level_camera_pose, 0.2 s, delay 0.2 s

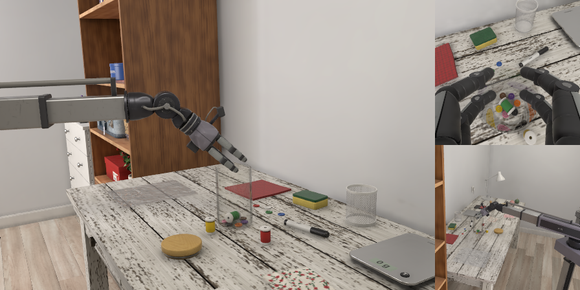R 41 275 1148, 73 67 12, 17 0 -99, 34, tips 18 -25 147, 18 25 147, -18 25 147, -18 -25 147. Camera 458, -1 20 98, 100 4 0
R510569537573567512517500401034t500500500i500500500m500500500r500500500

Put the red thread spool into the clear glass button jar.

R510566537576563513517500401034i500499500
